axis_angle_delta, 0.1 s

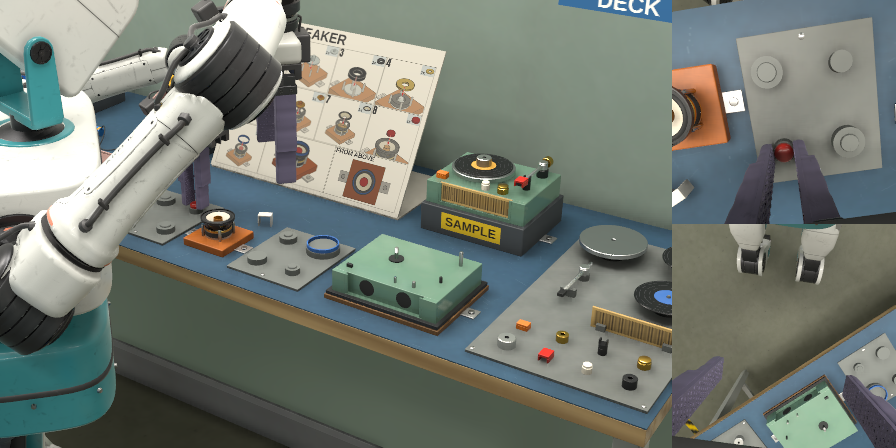R 369 49 1120, 0 0 -100, 0 100 0, 128. L 306 507 850, 0 0 -100, -68 74 0, 21. Camera 135 -1271 1684, 21 87 -45, 97 -23 0

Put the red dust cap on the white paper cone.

right position: 0.0 0.0 0.0
left position: 0.0 0.0 0.1; rotation: 0.76 -0.42 -0.50 0.1; gripper: 1.7
